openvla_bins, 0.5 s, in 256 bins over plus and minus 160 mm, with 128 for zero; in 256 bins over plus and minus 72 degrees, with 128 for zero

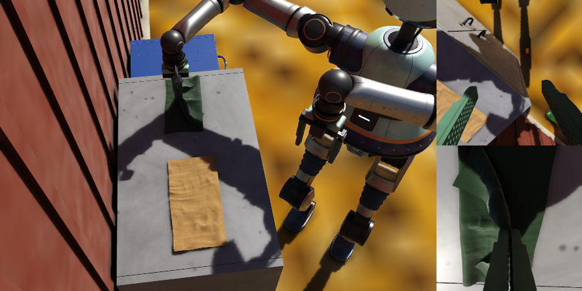R -132 -171 1486, 1 57 82, -100 6 -3, 2. L 238 9 1094, 0 57 82, 82 47 -33, 80. Camera 1178, 0 -57 -82

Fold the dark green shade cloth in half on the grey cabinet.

102 140 147 128 128 128 0 128 128 128 128 128 128 255
